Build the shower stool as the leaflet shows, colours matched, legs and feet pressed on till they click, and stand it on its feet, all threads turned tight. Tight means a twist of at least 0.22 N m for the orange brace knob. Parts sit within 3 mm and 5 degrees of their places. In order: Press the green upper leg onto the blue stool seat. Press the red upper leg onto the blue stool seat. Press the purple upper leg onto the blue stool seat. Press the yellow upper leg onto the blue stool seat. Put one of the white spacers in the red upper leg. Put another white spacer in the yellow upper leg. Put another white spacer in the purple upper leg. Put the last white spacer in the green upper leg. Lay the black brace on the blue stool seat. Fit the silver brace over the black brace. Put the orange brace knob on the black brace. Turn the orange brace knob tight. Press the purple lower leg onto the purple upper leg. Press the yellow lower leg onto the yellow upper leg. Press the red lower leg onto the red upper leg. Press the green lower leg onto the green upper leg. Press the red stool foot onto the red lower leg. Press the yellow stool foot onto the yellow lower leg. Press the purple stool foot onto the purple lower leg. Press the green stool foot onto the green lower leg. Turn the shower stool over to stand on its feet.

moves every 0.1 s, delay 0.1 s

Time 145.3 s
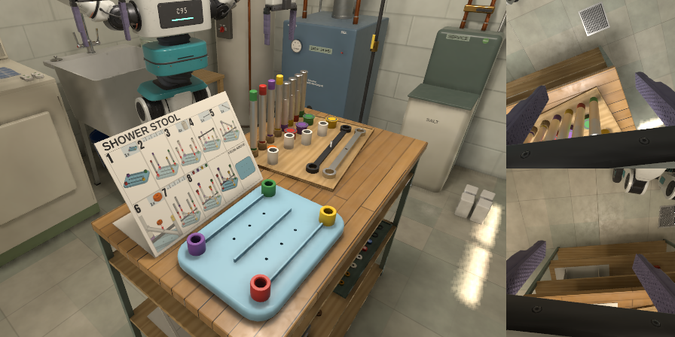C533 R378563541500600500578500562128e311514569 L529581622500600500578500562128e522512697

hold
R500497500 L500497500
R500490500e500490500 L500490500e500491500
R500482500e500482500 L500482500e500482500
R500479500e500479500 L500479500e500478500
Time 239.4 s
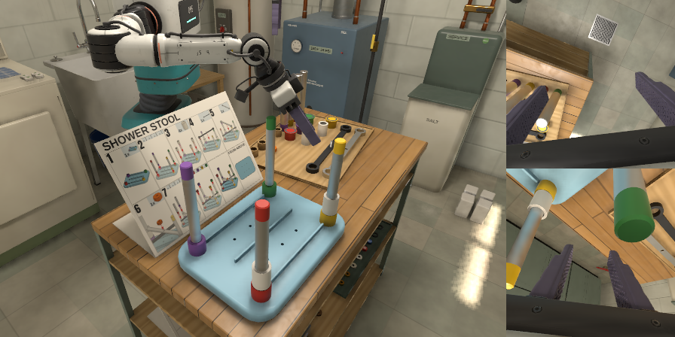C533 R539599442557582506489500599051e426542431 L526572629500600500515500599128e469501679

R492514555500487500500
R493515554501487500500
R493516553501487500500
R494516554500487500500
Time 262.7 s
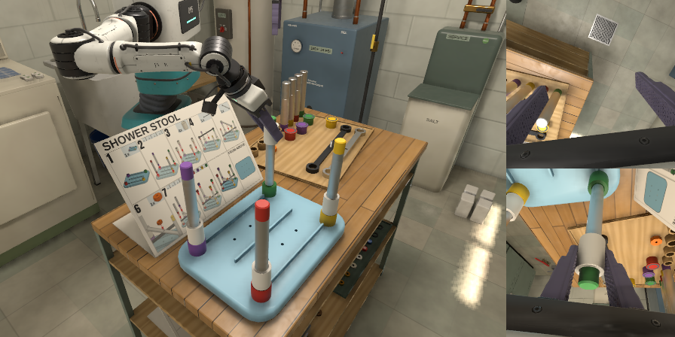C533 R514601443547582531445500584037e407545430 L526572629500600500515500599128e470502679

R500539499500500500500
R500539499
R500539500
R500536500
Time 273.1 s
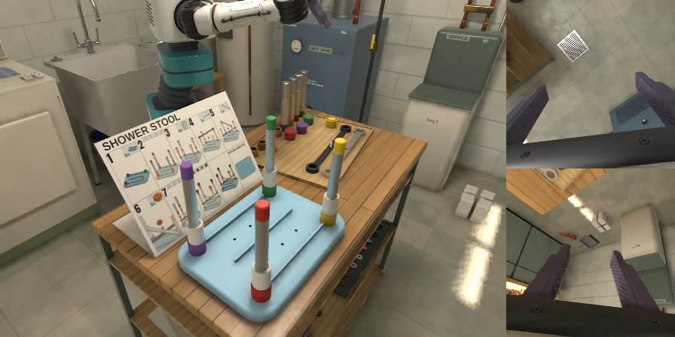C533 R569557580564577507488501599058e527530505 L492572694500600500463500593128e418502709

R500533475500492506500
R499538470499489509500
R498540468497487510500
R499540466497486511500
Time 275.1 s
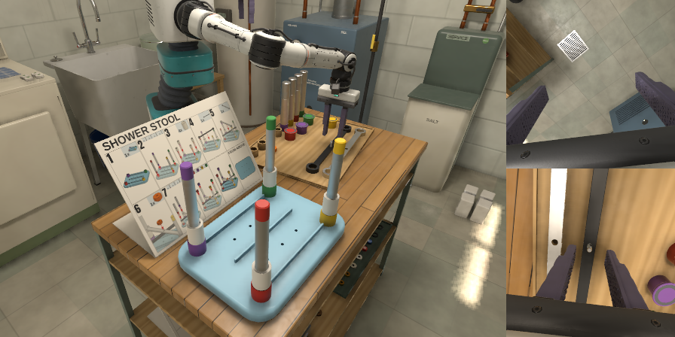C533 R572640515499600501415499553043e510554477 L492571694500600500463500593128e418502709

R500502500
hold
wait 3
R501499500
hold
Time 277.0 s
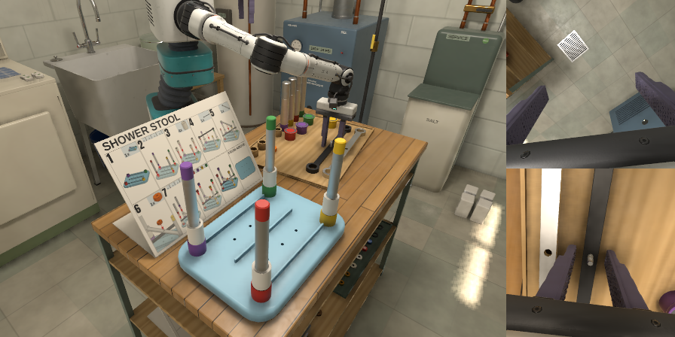C533 R572651515500600500415500553043e511558479 L492571694500600500463500593128e418502709

R500499500500500500460
R500499500500500500460
R500500500500500500460
hold
R500500500500500500470
hold
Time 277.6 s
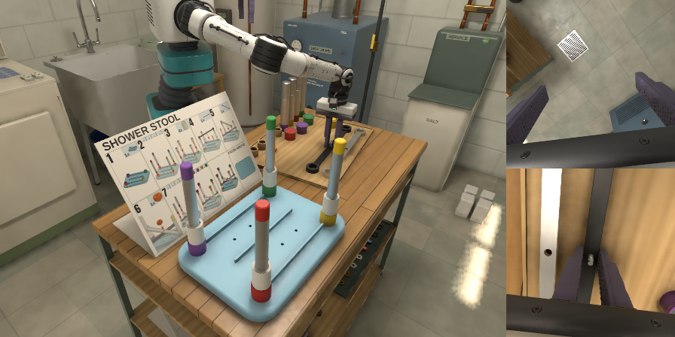C533 R572651515500600500415500553021e511558479 L492571694500600500463500593128e418502709

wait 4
R500493500
R500487499
R496486493
R491487486
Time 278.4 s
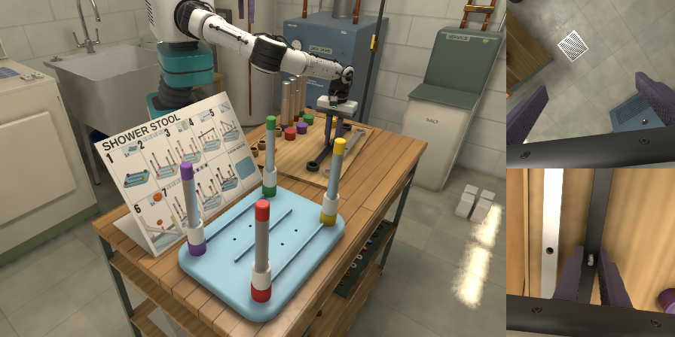C533 R572648515500600500415500553021e511557478 L492572694500600500463500593128e418502709

R485486474500499501500
R479485465500497501500
R475484460501496500500
R473482458500496500500
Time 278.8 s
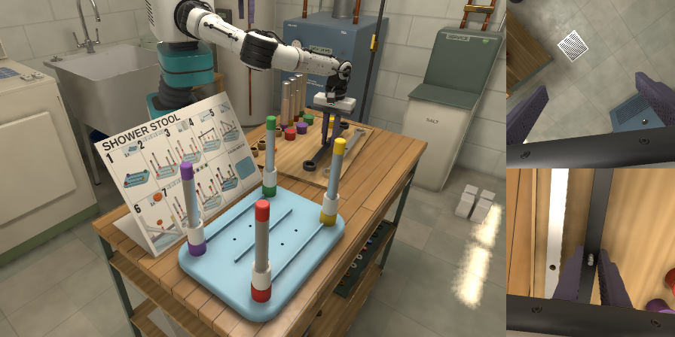C533 R566642505500600500414500551021e503553471 L492572694500600500463500593128e418502709

R473481457500495501500
R474480458500495501500
R475478459500495501500
R475476459500495500500e465488487
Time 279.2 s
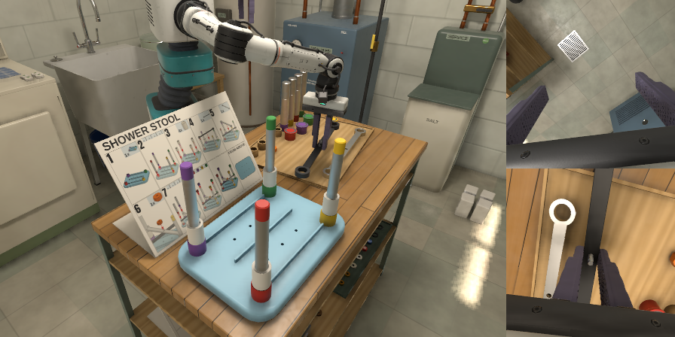C533 R554634486500600500410500544021e486545461 L492572694500600500463500593128e418502709

R476474461500495500500e465489490
R477471462500495500500e466492492
R478468463500495501500
R479466465500495501500
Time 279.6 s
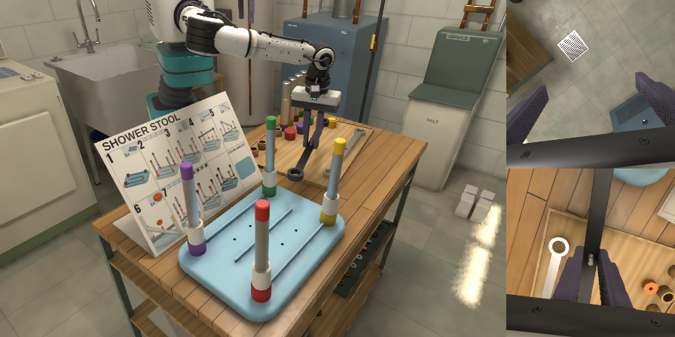C533 R543622469500600500407500537021e470540456 L492571694500600500463500593128e418502709

R481463467499495500500
R482461468499496500500
R483461469500496501500
R483461469500495501500
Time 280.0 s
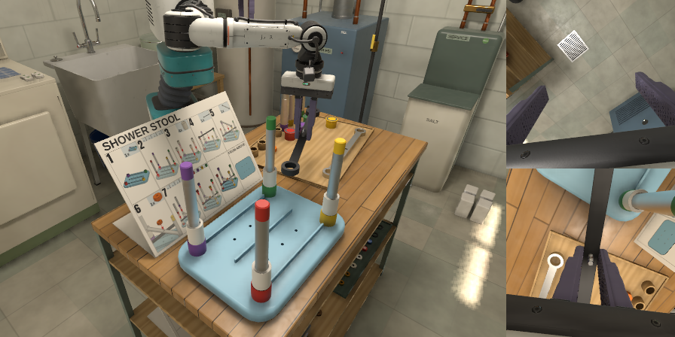C533 R535606454500600500404500530021e459537455 L492572694500600500463500593128e418502709

R483462467500495500500
R483463466499495500500
R482467463499495500500
R482471460500495500500e496485503
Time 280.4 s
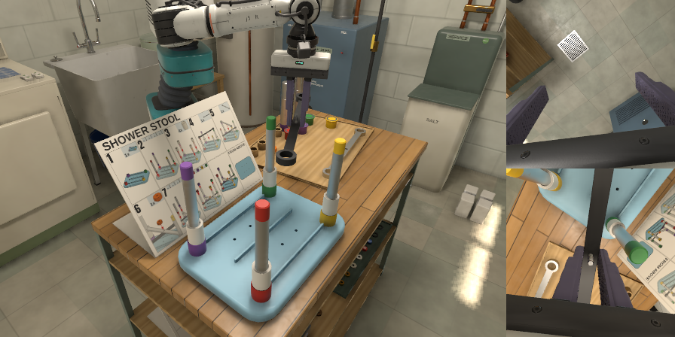C533 R527589440500600501402500522021e454535455 L492571694500600500463500593128e418502709

R481477457500495500500e498479504
R480483454499495500500e503484503
R480490452499495500500
R480496452499496500500
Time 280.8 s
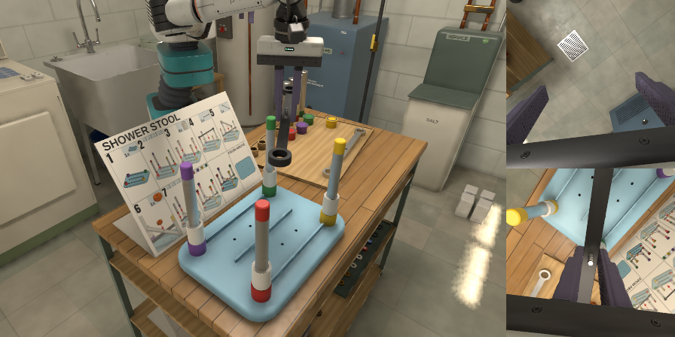C533 R518579421500600501401500514021e454528456 L492572694500600500463500593128e418502709

R482502455498497500500
R485507461498498500500
R490510474
R495511487
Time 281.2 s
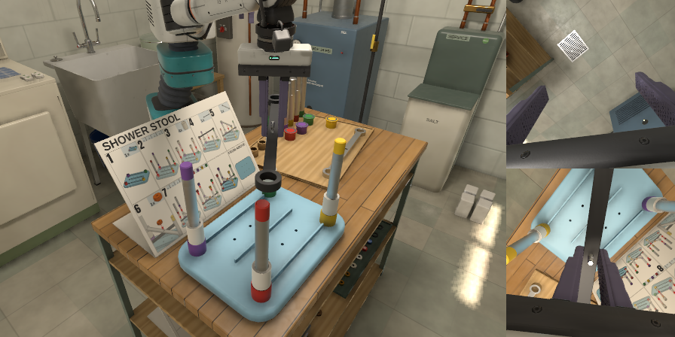C533 R510579402501600501400500509021e462529457 L492571694500600500463500593128e418502709

R499507495499500501500
hold
hold
hold
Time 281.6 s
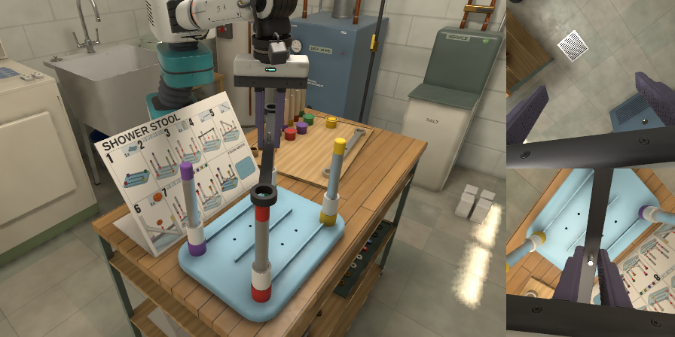C533 R509582399500600500400500509021e464530457 L492571694500600500463500593128e418502709

R499502501
R498504501499500499500
R498505501
R499505501
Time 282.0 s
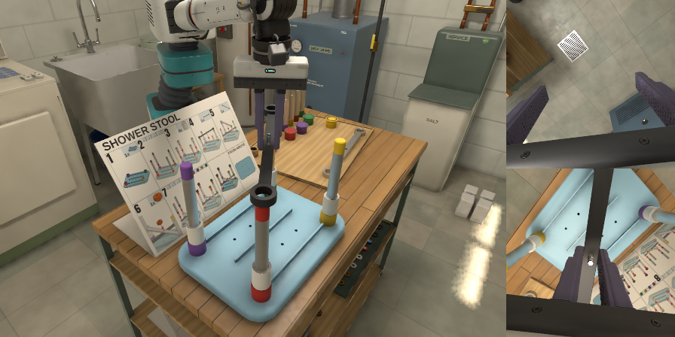C533 R508583399500600500400500509021e461530456 L492572694500600500463500593128e418502709

R500507501
R500509501
R500511500
R500514500
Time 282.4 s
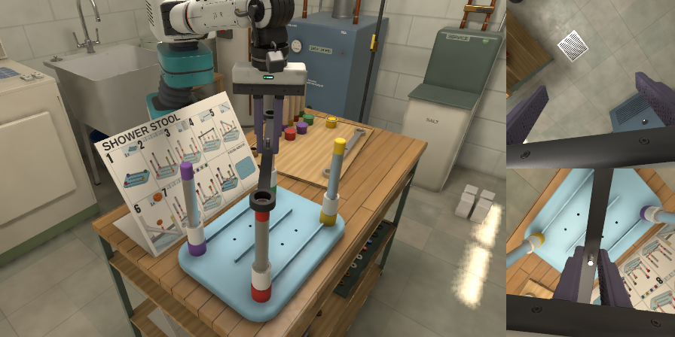C533 R508587399500600499400500509021e459532456 L492572694500600500463500593128e418502709

R500519500
R500524500
R500531500
R500536500
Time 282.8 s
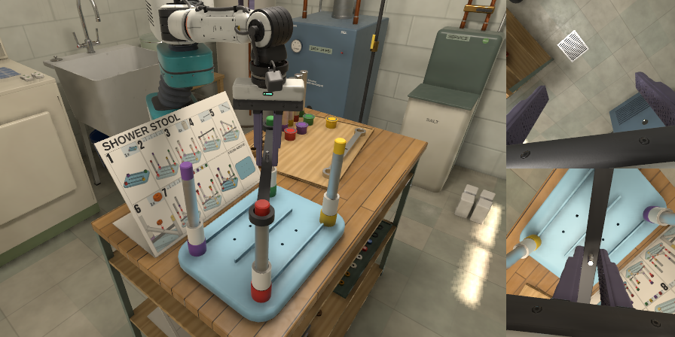C533 R508595399500600499400500509021e458535455 L492571694500600500463500593128e418502709

R500539500
R501538500
R501533500
R500528500
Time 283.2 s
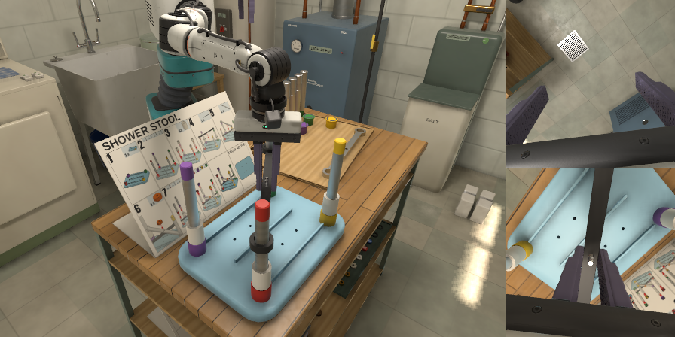C533 R508612399500600500400500509021e457540455 L492571694500600500463500593128e418502709

R499521500
R499515500
R500511500
R500508500
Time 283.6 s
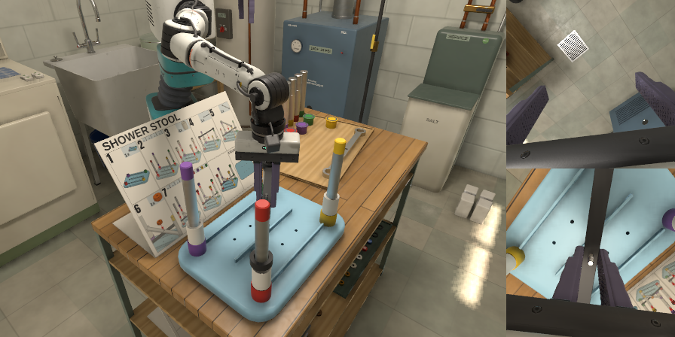C533 R508622399500600499400501509021e458543455 L492571694500600500463500593128e418502709

R500504500
hold
hold
R501501500500500500514
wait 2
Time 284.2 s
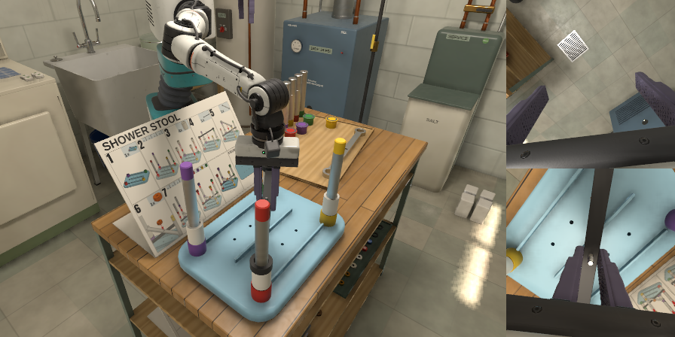C533 R508624399500600499400500509021e459544455 L492572694500600500463500593128e418502709

hold
hold
R500501500
hold
